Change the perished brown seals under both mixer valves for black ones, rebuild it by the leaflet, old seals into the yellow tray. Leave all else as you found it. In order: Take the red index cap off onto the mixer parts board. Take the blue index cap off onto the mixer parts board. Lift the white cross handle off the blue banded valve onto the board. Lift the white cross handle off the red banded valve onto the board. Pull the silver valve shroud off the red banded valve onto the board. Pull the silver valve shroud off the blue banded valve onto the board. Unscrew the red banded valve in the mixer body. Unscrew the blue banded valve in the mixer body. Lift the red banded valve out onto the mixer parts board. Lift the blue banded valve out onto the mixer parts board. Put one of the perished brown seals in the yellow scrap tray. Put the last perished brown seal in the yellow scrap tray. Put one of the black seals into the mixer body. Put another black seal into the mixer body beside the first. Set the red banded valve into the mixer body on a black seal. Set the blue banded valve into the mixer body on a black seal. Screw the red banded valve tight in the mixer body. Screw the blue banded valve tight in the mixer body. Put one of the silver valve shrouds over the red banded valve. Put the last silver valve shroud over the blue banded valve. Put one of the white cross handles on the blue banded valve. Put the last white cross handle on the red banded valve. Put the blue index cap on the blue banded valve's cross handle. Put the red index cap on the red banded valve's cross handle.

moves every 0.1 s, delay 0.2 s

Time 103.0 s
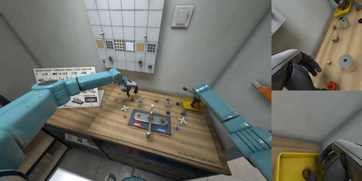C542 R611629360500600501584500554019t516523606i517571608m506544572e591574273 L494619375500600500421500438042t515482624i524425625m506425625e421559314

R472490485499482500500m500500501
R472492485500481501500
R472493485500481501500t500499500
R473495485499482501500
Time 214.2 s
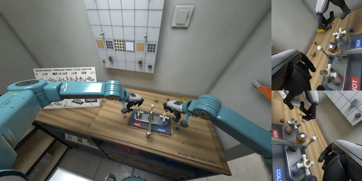C542 R550611322500600500462500592023t516521606i517573607m506544573e613576252 L498611335501600500423500436023t516480606i516427608m506456574e408556310

R530534491500519500500 L470534504500482501500t500498499i500504499m500500498
R527535491500517500500t500502499i500497499m500500499 L474534504500484501500t500498500i500501500m499500500
R521529493500513499500t501503500i500498501m500500501 L480528503500487500500t500498500i500502499m500500499
R512517496500507499500i500498500m500500499 L489516502500493500500i500499500m500500501
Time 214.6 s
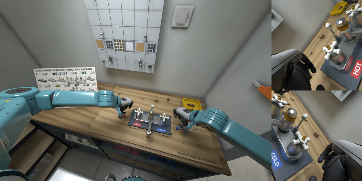C542 R563622318499600500489500599023t516520607i517572607m506543574e617579242 L485622336500600500444500417020t516478606i517430607m506456573e401560304

Ri500500501m500500501 L496506501
R500501500500501500500i500498499
Ri500500501
Ri500501500
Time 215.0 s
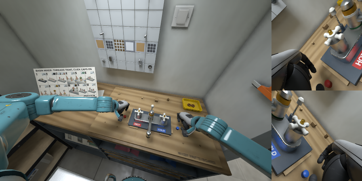C542 R567628316500600500498500600019t517523607i517570608m506544574e617581237 L481628337500600500451500413018t516477606i517430607m506456574e399563301

R500501500i500501500 L500501500
R500507500 L500507500
R500515500 L500515500
R500519500 L501519500
R500519500 L501519500
